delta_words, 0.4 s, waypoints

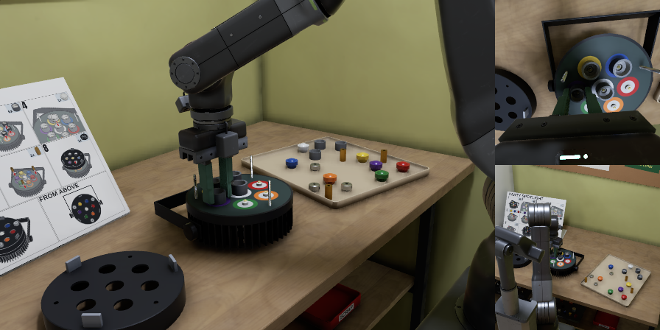R -65 327 765, 0 100 1, 73 -1 68, 28. Base. Camera 414, -1 34 94, 100 4 0

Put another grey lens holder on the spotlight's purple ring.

R left 1 up 2 tipaway 0 open 12 B500500500
